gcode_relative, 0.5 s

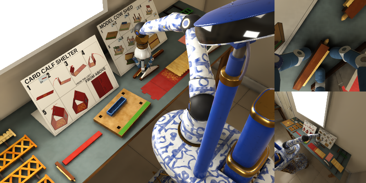R 543 -212 16, -6 -1 -100, -98 -17 7, 37, tips 0 -26 146, 23 13 147, -23 13 146. Base. Camera -253 730 1207, 44 -49 -75, -74 -67 0

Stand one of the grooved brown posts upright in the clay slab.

G91 G1 X-0.6 Y-0.7 Z0.4 A0.4 B0.2 C-0.5 S25.2
M100 (thumb) 0.0 5.2 0.1
M100 (index) -5.7 -3.7 0.0
M100 (middle) 3.8 -1.5 0.3
